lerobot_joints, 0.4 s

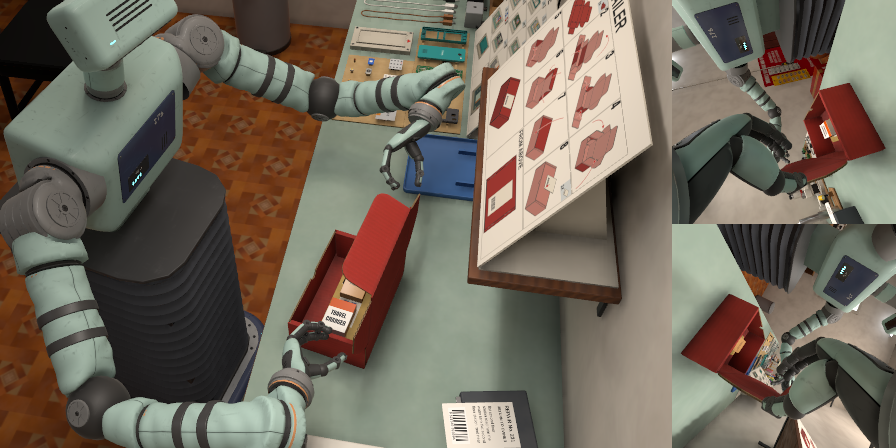R joints 48 49 -9 78 159 -109 -106, 556 -216 974, 52 75 -41, -81 58 5, 33, tips 12 17 105, 17 63 106, 3 63 106. L joints 53 33 1 79 148 -124 -78, 558 158 978, 43 -71 -56, 79 59 -14, 33, tips 13 -16 105, 18 -62 106, 3 -62 105. Torso joints 194. Base. Camera 771 -734 1935, -24 60 -76, 93 36 -1
{"right_j1.pos": 48.2, "right_j2.pos": 49.5, "right_j3.pos": -9.4, "right_j4.pos": 78.1, "right_j5.pos": 158.5, "right_j6.pos": -109.1, "right_j7.pos": -106.4, "right_grip.pos": 41, "right_thumb_x.pos": 12.1, "right_thumb_y.pos": 16.8, "right_thumb_z.pos": 104.7, "right_index_x.pos": 17.3, "right_index_y.pos": 62.7, "right_index_z.pos": 105.7, "right_middle_x.pos": 3.2, "right_middle_y.pos": 62.8, "right_middle_z.pos": 105.6, "left_j1.pos": 53.5, "left_j2.pos": 33.2, "left_j3.pos": 0.8, "left_j4.pos": 79.2, "left_j5.pos": 147.8, "left_j6.pos": -124.3, "left_j7.pos": -77.9, "left_grip.pos": 41, "left_thumb_x.pos": 12.9, "left_thumb_y.pos": -16.4, "left_thumb_z.pos": 104.6, "left_index_x.pos": 18.0, "left_index_y.pos": -61.9, "left_index_z.pos": 105.5, "left_middle_x.pos": 3.4, "left_middle_y.pos": -62.0, "left_middle_z.pos": 105.2, "t1.pos": 193.7, "forward.pos": 0.0, "left.pos": 0.0, "turn_left.pos": 0.0}

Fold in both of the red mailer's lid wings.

{"right_j1.pos": 51.8, "right_j2.pos": 48.3, "right_j3.pos": -10.5, "right_j4.pos": 72.6, "right_j5.pos": 162.5, "right_j6.pos": -115.0, "right_j7.pos": -109.3, "right_grip.pos": 41, "right_thumb_x.pos": 12.3, "right_thumb_y.pos": 16.8, "right_thumb_z.pos": 104.7, "right_index_x.pos": 17.3, "right_index_y.pos": 62.8, "right_index_z.pos": 105.6, "right_middle_x.pos": 3.2, "right_middle_y.pos": 62.8, "right_middle_z.pos": 105.5, "left_j1.pos": 54.8, "left_j2.pos": 30.0, "left_j3.pos": 4.3, "left_j4.pos": 72.4, "left_j5.pos": 152.8, "left_j6.pos": -130.8, "left_j7.pos": -92.6, "left_grip.pos": 41, "left_thumb_x.pos": 12.7, "left_thumb_y.pos": -16.8, "left_thumb_z.pos": 104.8, "left_index_x.pos": 18.0, "left_index_y.pos": -61.3, "left_index_z.pos": 105.7, "left_middle_x.pos": 3.4, "left_middle_y.pos": -61.3, "left_middle_z.pos": 105.3, "t1.pos": 193.7, "forward.pos": -0.1, "left.pos": -0.1, "turn_left.pos": 0.0}
